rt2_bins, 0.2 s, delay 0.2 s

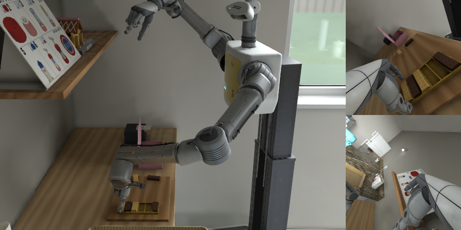R 558 100 1510, 46 14 -87, 53 75 40, 68, tips 9 -6 134, 17 108 136, 7 47 80, -10 44 72. L 648 300 878, 16 -4 -99, 17 99 -1, 45, tips 12 -8 134, 17 -91 136, 7 -47 71, -11 -46 63. Base. Camera 662 1626 1784, -15 -92 -37, -99 17 -1

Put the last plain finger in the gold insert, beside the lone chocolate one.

0 128 128 128 128 128 128 89 128 128 128 128 128 128 128 128 128 128 128 128 123 113 140 128 132 131 146 129 127 128 128 128 128 128 129 130 128 129 130 128 128 128
